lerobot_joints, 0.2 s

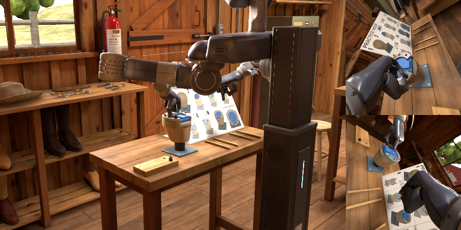R joints 89 46 -61 130 79 -90 -29, 370 -244 1018, 25 0 -97, 63 76 16, 0, tips 21 44 80, 17 48 125, 7 44 74, -10 40 66, -22 39 60. L joints 43 96 -100 110 94 -41 -3, 413 38 966, 0 0 -100, -37 93 0, 2, tips 17 -34 106, 18 -59 108, 7 -44 63, -10 -41 56, -22 -41 51. Torso joints 578. Base. Camera -748 1137 1394, 71 -66 -25, -69 -73 -1
{"right_j1.pos": 89.1, "right_j2.pos": 46.1, "right_j3.pos": -61.0, "right_j4.pos": 130.2, "right_j5.pos": 78.6, "right_j6.pos": -89.6, "right_j7.pos": -28.9, "right_grip.pos": 0, "right_thumb_x.pos": 21.2, "right_thumb_y.pos": 44.1, "right_thumb_z.pos": 80.2, "right_index_x.pos": 17.4, "right_index_y.pos": 47.9, "right_index_z.pos": 124.6, "right_middle_x.pos": 6.6, "right_middle_y.pos": 44.0, "right_middle_z.pos": 73.9, "right_ring_x.pos": -10.3, "right_ring_y.pos": 40.0, "right_ring_z.pos": 66.4, "right_little_x.pos": -22.4, "right_little_y.pos": 38.8, "right_little_z.pos": 59.5, "left_j1.pos": 43.0, "left_j2.pos": 96.2, "left_j3.pos": -100.1, "left_j4.pos": 110.4, "left_j5.pos": 94.0, "left_j6.pos": -41.2, "left_j7.pos": -2.8, "left_grip.pos": 2, "left_thumb_x.pos": 17.3, "left_thumb_y.pos": -34.0, "left_thumb_z.pos": 105.6, "left_index_x.pos": 18.2, "left_index_y.pos": -58.5, "left_index_z.pos": 108.2, "left_middle_x.pos": 6.7, "left_middle_y.pos": -44.2, "left_middle_z.pos": 63.3, "left_ring_x.pos": -9.8, "left_ring_y.pos": -41.3, "left_ring_z.pos": 56.4, "left_little_x.pos": -21.9, "left_little_y.pos": -41.4, "left_little_z.pos": 51.1, "t1.pos": 577.7, "forward.pos": 0.0, "left.pos": 0.0, "turn_left.pos": 0.0}

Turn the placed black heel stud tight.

{"right_j1.pos": 89.1, "right_j2.pos": 46.3, "right_j3.pos": -60.9, "right_j4.pos": 130.2, "right_j5.pos": 78.7, "right_j6.pos": -89.6, "right_j7.pos": -28.7, "right_grip.pos": 0, "right_thumb_x.pos": 21.1, "right_thumb_y.pos": 44.2, "right_thumb_z.pos": 80.2, "right_index_x.pos": 17.4, "right_index_y.pos": 47.8, "right_index_z.pos": 124.9, "right_middle_x.pos": 6.6, "right_middle_y.pos": 44.0, "right_middle_z.pos": 73.9, "right_ring_x.pos": -10.4, "right_ring_y.pos": 40.0, "right_ring_z.pos": 66.3, "right_little_x.pos": -22.2, "right_little_y.pos": 38.8, "right_little_z.pos": 59.3, "left_j1.pos": 41.8, "left_j2.pos": 86.1, "left_j3.pos": -92.1, "left_j4.pos": 103.4, "left_j5.pos": 102.7, "left_j6.pos": -55.3, "left_j7.pos": -29.2, "left_grip.pos": 0, "left_thumb_x.pos": 17.4, "left_thumb_y.pos": -37.8, "left_thumb_z.pos": 103.8, "left_index_x.pos": 19.2, "left_index_y.pos": -52.8, "left_index_z.pos": 105.0, "left_middle_x.pos": 6.7, "left_middle_y.pos": -45.4, "left_middle_z.pos": 62.5, "left_ring_x.pos": -9.9, "left_ring_y.pos": -42.5, "left_ring_z.pos": 55.8, "left_little_x.pos": -21.3, "left_little_y.pos": -40.9, "left_little_z.pos": 51.7, "t1.pos": 576.9, "forward.pos": 0.1, "left.pos": 0.1, "turn_left.pos": 0.0}
